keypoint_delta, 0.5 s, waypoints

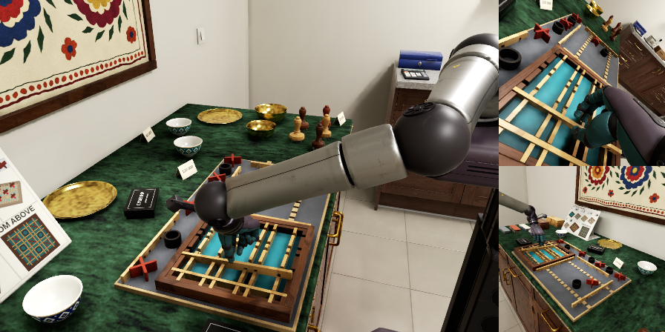R -39 564 668, 0 100 0, 31 0 95, 13, tips 15 32 124, 24 61 125, 6 61 125, -10 41 66, -22 40 60. Base. Camera 643, 0 46 89, 100 1 0

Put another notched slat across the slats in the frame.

R502522503498501494500501502t500499500i500500500m500501501r500500500l500500500 B500500500
